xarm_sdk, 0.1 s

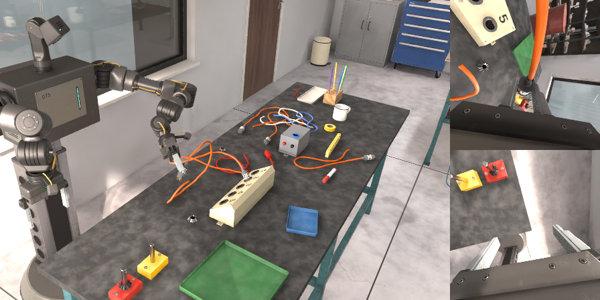R 564 -386 289, 0 0 -100, 0 -100 0, 110. L 655 114 216, 80 -33 -51, 31 -49 81, 28. Base. Camera 1504 -895 1091, -47 72 -51, 82 57 4
right.set_servo_cartesian([564.2, -386.5, 289.2, -180.0, 0.1, 0.0])
right.set_gripper_position(850)
left.set_servo_cartesian([655.0, 114.3, 216.2, 121.9, -16.5, 57.3])
left.set_gripper_position(218)
base.move(0.0, 0.0, 0.0)

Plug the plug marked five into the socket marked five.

right.set_servo_cartesian([564.2, -386.5, 289.2, -180.0, 0.0, 0.0])
left.set_servo_cartesian([661.7, 132.1, 212.9, 120.7, -26.2, 56.8])
left.set_gripper_position(0)
base.move(0.1, 0.0, 0.0)
